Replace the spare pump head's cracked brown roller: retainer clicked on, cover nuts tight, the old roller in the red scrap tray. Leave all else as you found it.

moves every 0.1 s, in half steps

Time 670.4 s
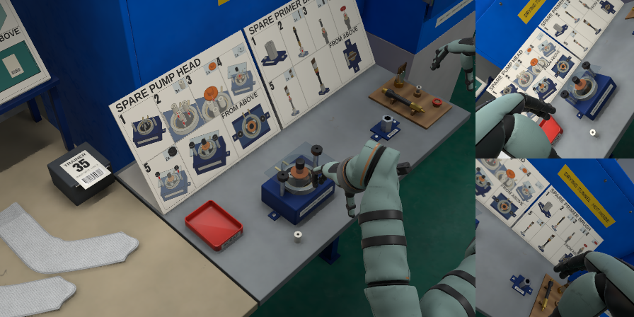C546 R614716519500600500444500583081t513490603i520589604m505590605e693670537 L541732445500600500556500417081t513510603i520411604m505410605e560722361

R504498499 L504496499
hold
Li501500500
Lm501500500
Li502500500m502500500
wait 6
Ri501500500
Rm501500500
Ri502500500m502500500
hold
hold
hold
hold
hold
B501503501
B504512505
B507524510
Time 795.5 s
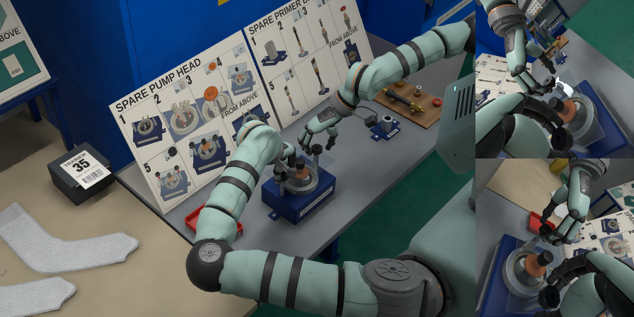C546 R541760509502600500403502475034t512516604i520563605m505562605e631702538 L519760488499600499458498409033t513484605i520438606m505437605e483723400

R499496503499394503500 L502496499502394499500
R500498500499392503500 L502496499504394499500
R499498498497392503500 L502496499502394499500
R499496498497394503500t500503500i500497500m500496499 L504496499502396499500t500495500i500505500m501504500
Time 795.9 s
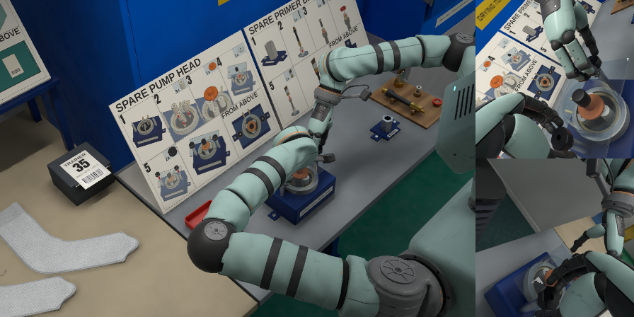C546 R541760509500600500452500412033t512516604i520562605m505562605e624715539 L519760488501600499538499407033t513484605i520438606m505437605e484713403

R501496497498402501500t500509500i500491500m500495499 L504496499501402502500t500494500i500506500m501505500
R501498497500420500500t500507500i500495500m500495500 L501494497501422502500t500494500i500506500m500505500
R499498498501456502500t500503500i500496500m500496500 L501494497501460504500t500495500i500506500m500506500
R501496497501488502500t500502500m500499500 L501496497499490503500t499500500i500502500m500506500
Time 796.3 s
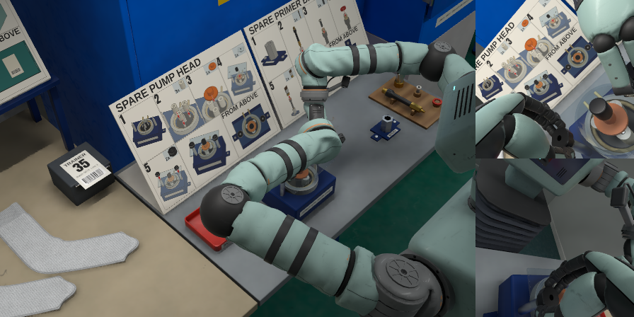C546 R541760509500600499497499400023t513521604i520556605m505557605e611718535 L519760488500600501575501434022t513478605i521444606m506443606e490703414

R501496497500500500500t502522492i498488496m500490495e495510498 Lt501488497i499507498m500505498
R501498497500514500500t505540479i497480492m499481491e503514503 L503496497498512501500t503471488i497515494m499513493
R501496497500546500500t507545470i497476489m499477487 L503498497500546500500t506459477i496522490m499520489
R500496496500576500500t506541474i497478490m500478489 L503496497500578500500t505460477
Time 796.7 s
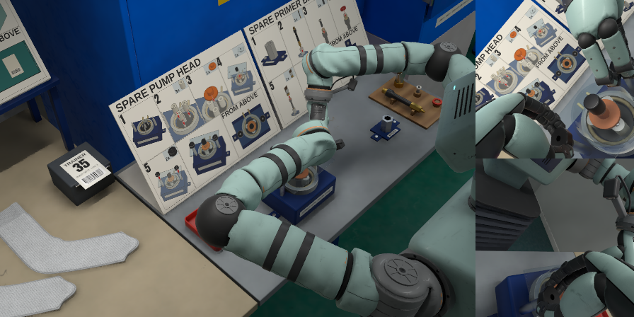C546 R541760509500600500472500404017t515525603i518555605m504556604e615720537 L519760488500600500557500418018t513476604i520446605m509444605e488706411

R499496496500594500500t506542472i498476489m500477488 L500496496500594500500
R501496497500604500500t503542472m501479489 L500496496500604500500t507463479i497520491
R502496499500608500500t500540474i499476489m502481490 L499496496500608500500t508467483i497517493m494518492
R504496499500608500500t499538477i499478491m500482491 L499496498500608500500t508472487i497514495m494516493e492552486
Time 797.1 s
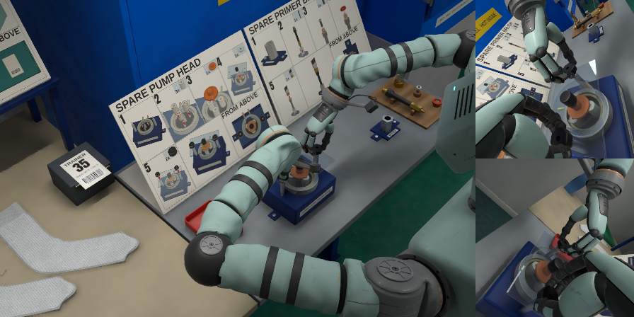C546 R541760509501600500412501453017t518526603i519555605m504555604e630714540 L519760488499600499481499402018t512475604i521446605m508443605e483717399

R504496499500606500500t497535480i499480492m500484492 L499496498502608499500t507477490i497512496m495513494
R502496499500606500500t497532484i497483494m501485493 L499496498501608497500t504480492i498511496m498512495
R502496499500608500500t497528487i495488496m502486494 L502496499499608498500i499513496
R502496499500608500500t498518493i497492497m500491496 L502496499500606500500t501486496i499509498m500507498
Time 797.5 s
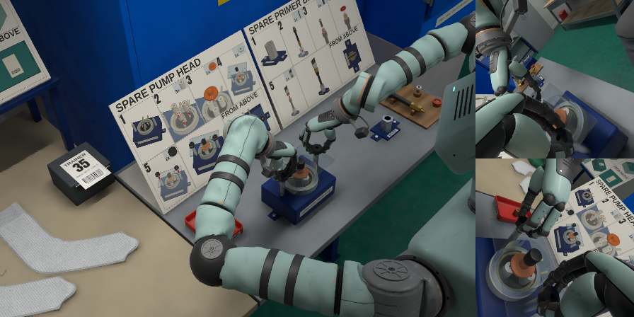C546 R541760508501600499403501523017t513526603i521554605m506558605e629702537 L519760488500600500420500440018t515475604i520444605m505444605e484727405

R501496502502608499500t501505499i501497499m498496499 L504496499500608500500t500497500i500502500m500502500
R503496503503594501500t503500500i501500500m498499500 L504496499501594502500t500501500i499499500m500499500
R505496502503552501500t502500500i501501500m499500500 L504496500501550502500t500501500i500498500
R504496500500500500500t500500499i500502500m499502500 L506498498499498503500t500501499i500498499m500498499
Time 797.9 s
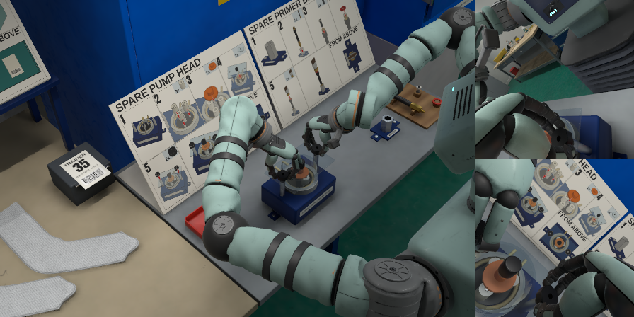C546 R541760509500600500435500576021t515523604i523555605m504558605e616693531 L519760488501600501400501499023t515478604i520443606m505442605e490727419

R504498499500444500500t500499499i500502500m499503500e545530528 L506498498499444503500t500501500i500498500m500497500
R504498499500406500500t499493499i500506500m500506500 L504496499498406501500t499506500i500495500m500494500
R504496499500394500500t498492500i498507500m501505500 L502496499500394500500t499507500m500496500
R502498499498392501500t498495501i497506500m502502500 L502498499502392499500t498505500m501499500
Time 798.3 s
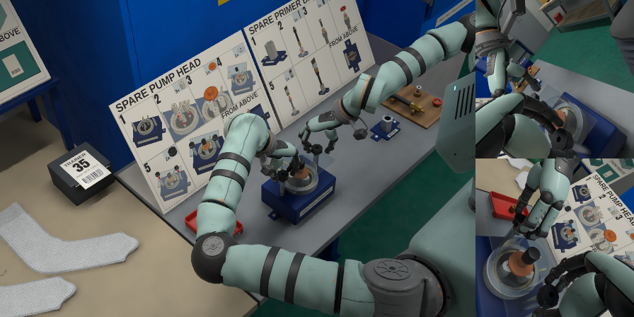C546 R541760509502600500402502517034t514516603i522562605m504564605e628700537 L519760488499600499424498435033t514484604i520438605m505437605e485727407

R500498500498390501500i497502500m501499500 L499498498502390499500t499501500
R500496500497390503500t499501501 L499496498502390499500
R498494501497392503500 L501496497504392499500
R498496501497392503500 L504496499504394499500
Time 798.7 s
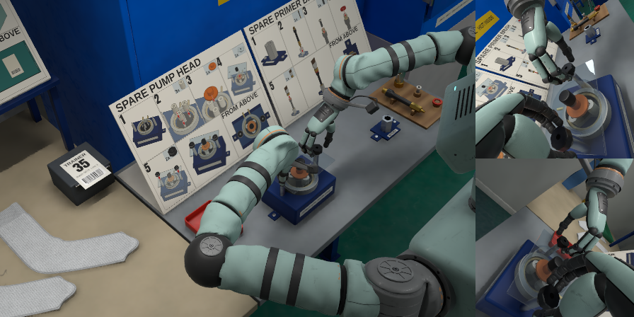C546 R541760509501600501421502439034t513516605i520563605m505562605e630711540 L519760487500600499498499400033t513484604i520438605m506438605e483717399

R499496498497392503500m501500501 L504496499502394499500
R501496497497394503500t500504500i500497501m501497501 L502494499503394501500t499496500i500504500m500503500
R500496496498402501500t500505500i500492500m500492500 L502494499503402501500t499491500i500505500m500505500
R499496496498420501500t500505500i500495500m500494500 L504494499501422502500t500496500i500506500
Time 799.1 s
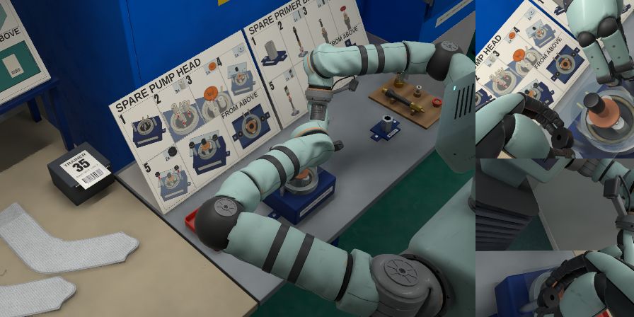C546 R541760509500600500478500402028t513519605i520559606m505559606e616719537 L519760488501600500561499421027t513480604i520441606m506441605e488706410

R499496496500456500500t500505500i500494500m500499500 L502494499501456502500t500496500i500506500m500505500
Rt500505500i500496500 Lt500501500i500501500m500505500
Rt500513496i499494498m500492497 Lt501496499i500502499m500501499
Rt503532485i498485494m499482492 L503496497499500503500t503475491i498512496m499510495
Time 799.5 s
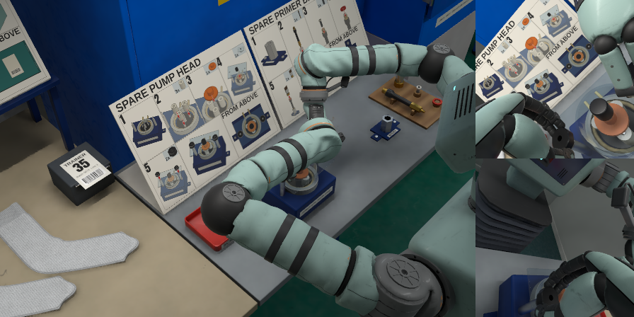C546 R541760509500600500497500400021t513523605i520555605m505557605e611720535 L519760488500600501575500434023t512479604i520444606m506444605e490702414

Rt506545471i497477489m499476487 Lt506459478i497521491m498519490
Rt506543473m499477488 Lt507458475i497523490m499521489
Rt506543472i498476489m500476488 Lt508457474i496525489m500521489
Rt503542472i503474488 Lt509456471i494526488m503521488
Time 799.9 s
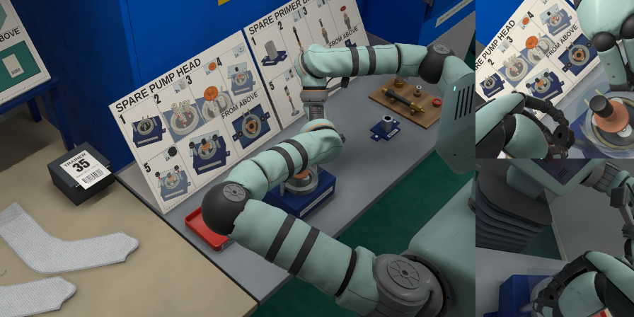C546 R541760509500600500497500400015t520526604i517554605m503553604e611720535 L519760487499600500575500434010t507472602i526446605m501451602e491702414

Rt499541474i502475489m502480490 L503496503502502499500t512461475i490524489m504513493
R504494499499504503500t496538478i499480492m501483491 L506496504500504500500t513468482i492522491m502511495
R504496499499530503500t493533484i500483494m501487494 L508496505499530498500t513475488i494520492m501507497
R504496499500564500500t491527488i500487496m502490495e550492517 L508496505499564498500t513481493i493517494m501504499
